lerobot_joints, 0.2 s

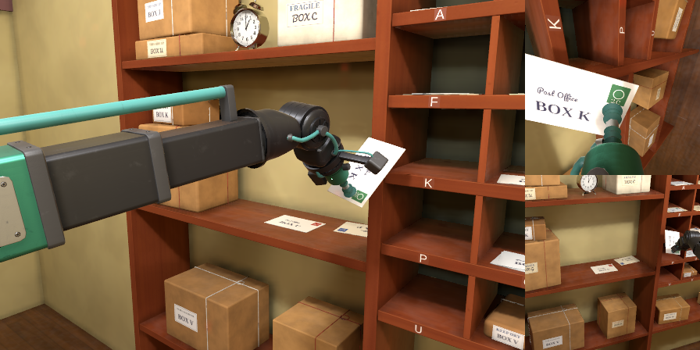R joints -33 97 98 127 7 -50 64, 742 478 1137, 56 48 -67, -31 -63 -71, 0. Torso joints 678. Camera 512 -252 1314, 9 98 -19, 100 -10 -1
{"j1.pos": -33.3, "j2.pos": 97.2, "j3.pos": 98.4, "j4.pos": 126.7, "j5.pos": 7.2, "j6.pos": -49.9, "j7.pos": 64.1, "grip.pos": 0, "t1.pos": 677.6}

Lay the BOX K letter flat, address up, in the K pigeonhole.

{"j1.pos": -30.0, "j2.pos": 99.0, "j3.pos": 116.7, "j4.pos": 144.7, "j5.pos": 9.1, "j6.pos": -55.6, "j7.pos": 57.9, "grip.pos": 0, "t1.pos": 677.6}
